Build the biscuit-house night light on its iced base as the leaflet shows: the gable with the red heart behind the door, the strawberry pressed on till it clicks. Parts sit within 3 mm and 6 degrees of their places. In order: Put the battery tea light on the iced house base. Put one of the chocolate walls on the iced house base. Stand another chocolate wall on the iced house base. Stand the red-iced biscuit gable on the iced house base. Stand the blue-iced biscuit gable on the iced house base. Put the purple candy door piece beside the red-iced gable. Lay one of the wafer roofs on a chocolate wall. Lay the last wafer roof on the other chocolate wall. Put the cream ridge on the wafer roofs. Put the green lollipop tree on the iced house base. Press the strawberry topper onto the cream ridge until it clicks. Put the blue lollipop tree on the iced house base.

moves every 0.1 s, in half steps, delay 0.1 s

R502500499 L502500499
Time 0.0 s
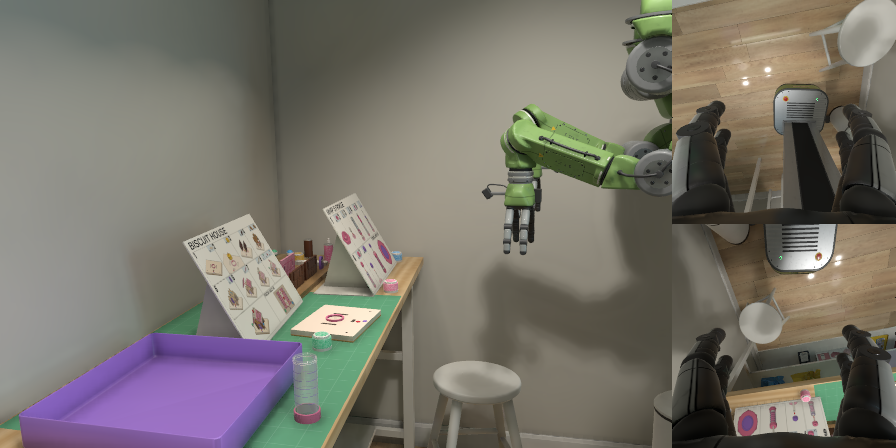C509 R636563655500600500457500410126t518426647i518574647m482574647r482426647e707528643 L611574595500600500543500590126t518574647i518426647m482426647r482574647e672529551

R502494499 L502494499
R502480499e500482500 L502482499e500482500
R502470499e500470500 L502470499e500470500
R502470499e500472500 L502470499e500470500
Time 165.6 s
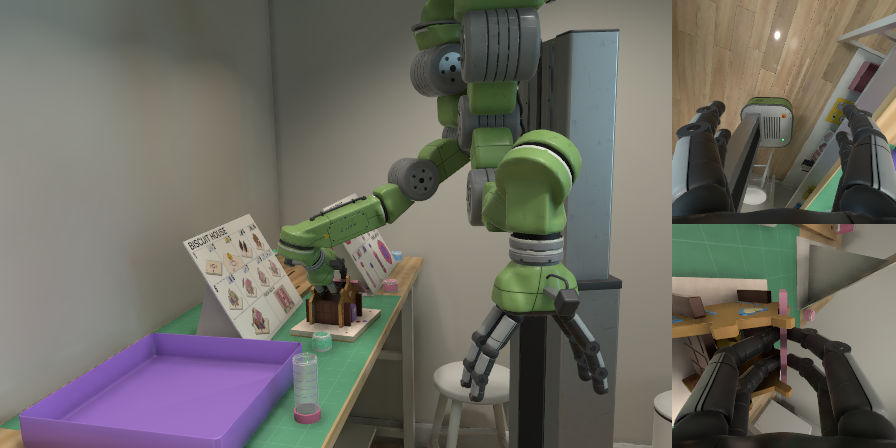C509 R497597608533556576520417552001t518491646i518508646m482508646r482491646e544531580 L557578412500600500400500495126t518574647i518426647m482426647r482574647e566531487

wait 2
Rt500513494i500482491m500482491r500518491
Rt500504498i500493497m500493497r500506497
Rt500499500i500501500m500501500r500499500
Rt500499500i500501500m500501500r500499500
R503500501t500498500i500501500m500501500r500498500
Rt500498500i500501500m500501500r500498500
Rt500494500i500506500m500507500r500495500
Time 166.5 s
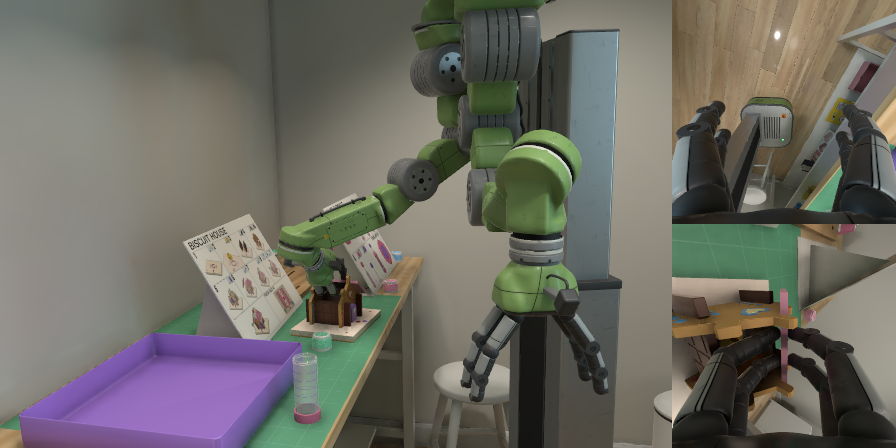C509 R497597608533556576520417552006t518489646i518511647m482511647r482488646e544531580 L557578412500600500400500495126t518574647i518426647m482426647r482574647e566531487

Rt500493500i500509499m500510499r500493500
Ri500507499m500507499
Ri500504500m500504500
R500498500
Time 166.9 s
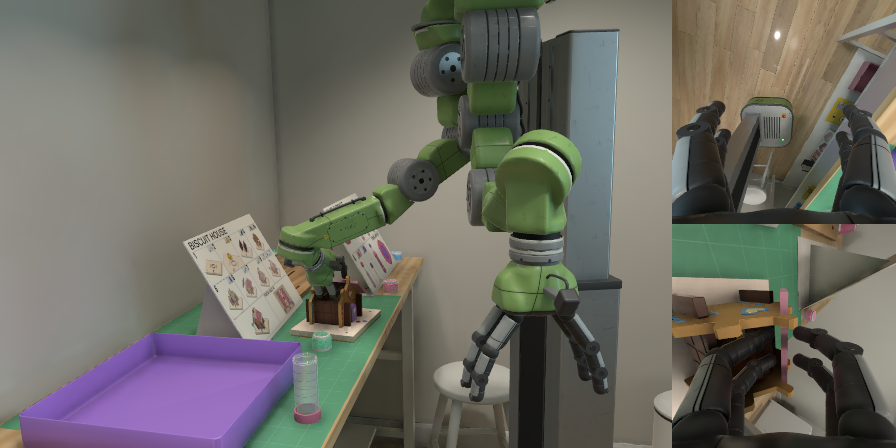C509 R497597608533556576520417552021t518482646i518519646m482519646r482482646e544531580 L557578412500600500400500495126t518574647i518426647m482426647r482574647e566531487

R497494495t500499500
R496488486
R492478477
R488468470
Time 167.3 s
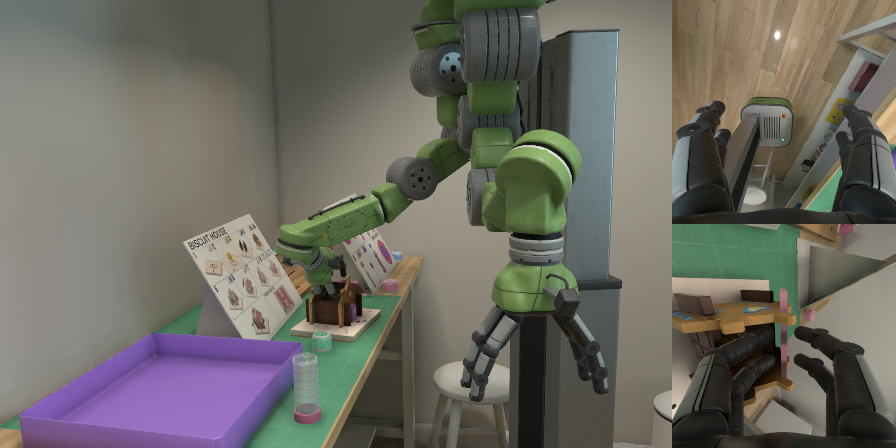C509 R496596606532556576520417552023t518481646i518520647m482519647r482481646e543530580 L557578412500600500400500495126t518574647i518426647m482426647r482574647e566531487

R487456468
R489450472500500500500
R493460481
R497474488
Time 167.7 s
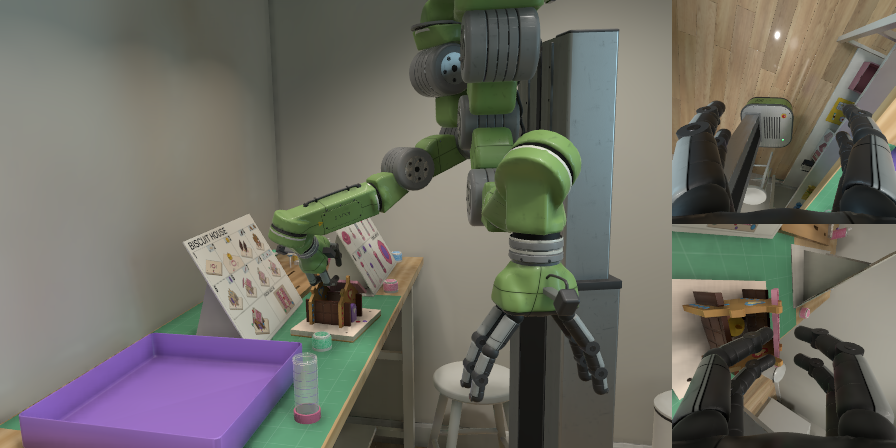C509 R493587599532556576520417552023t518481646i518520647m482519647r482481646e541524578 L557578412500600500400500495126t518574647i518426647m482426647r482574647e566531487

R500488496
hold
hold
R499494507500502504500t500496500i500503500m500503500r500496500
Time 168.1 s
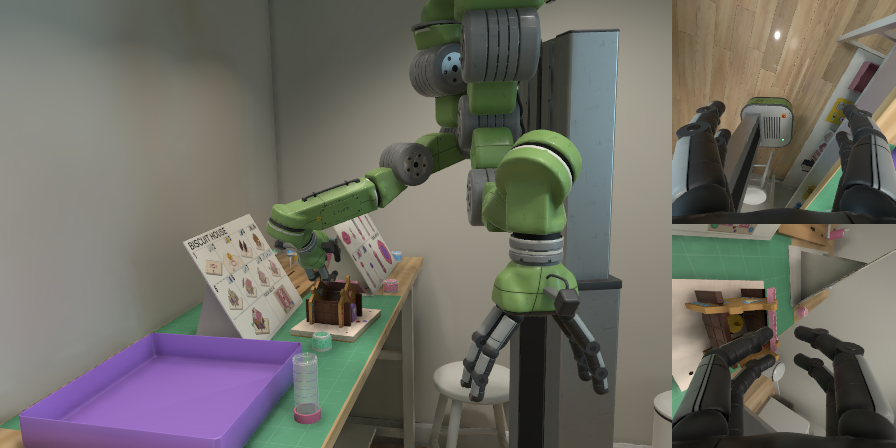C509 R493584598532556576520417552023t518481646i518520647m482519647r482481646e540522577 L557578412500600500400500495126t518574647i518426647m482426647r482574647e566531487

R494486511500506509500t500491500i500509500m500509500r500491500
R490476520500512518500t500486500i500514500m500514500r500486500
R488470530500516524500t500484500i500517500m500517500r500483500
R486470540502518528500t500483500i500518500m500518500r500482500
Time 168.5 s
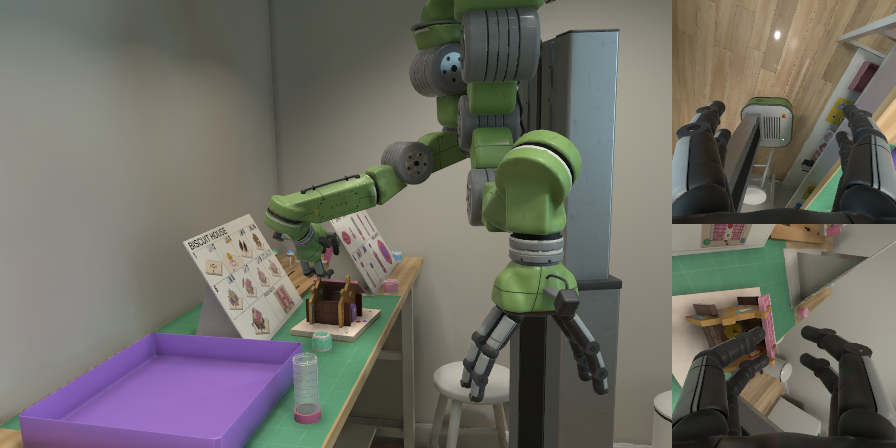C509 R491581601531559574531420551044t518470646i518530647m482529647r482471646e541521578 L557578412500600500400500495126t518574647i518426647m482426647r482574647e566531487

R485472544502520532500t500482500i500518500m500519500r500481500
R486476546502522532500t500482500i500519500m500519500r500481500
R487478548502524532500t500482500i500519499m500519499r500481500
R487482548504524531500t500483500i500518499m500518499r500482500
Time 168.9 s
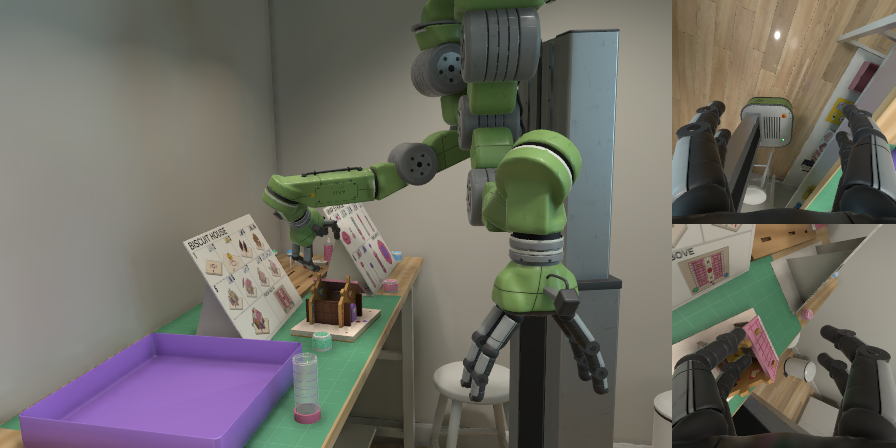C509 R488575610529565570556429543089t518447646i518552647m482552647r482448647e544522582 L557578412500600500400500495126t518574647i518426647m482426647r482574647e566531487

R488484550503524530500t500484501i500518500m500518500r500482500
R489486552503524530500t500488500i500513500m500513500r500487500
R491488551501524530500
R491490551501524530500r500498500
